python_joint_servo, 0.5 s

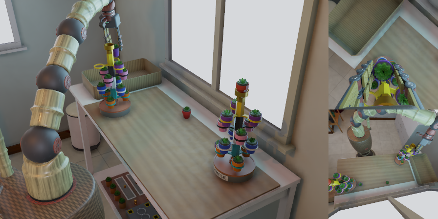R joints -27 44 6 39 -2 82 7, 763 368 360, 17 5 -98, 35 -94 1, 46. Torso joints 176. Base. Camera -463 -925 992, 68 54 -50, 61 -79 -2
arm.servo_j([-0.475, 0.761, 0.099, 0.677, -0.033, 1.424, 0.122])
arm.gripper.move(0.046)
torso.move(0.176)
base.move(0.000, 0.000, 0.000)

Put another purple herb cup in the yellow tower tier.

arm.servo_j([-0.479, 0.752, 0.105, 0.693, -0.027, 1.437, 0.127])
arm.gripper.move(0.044)
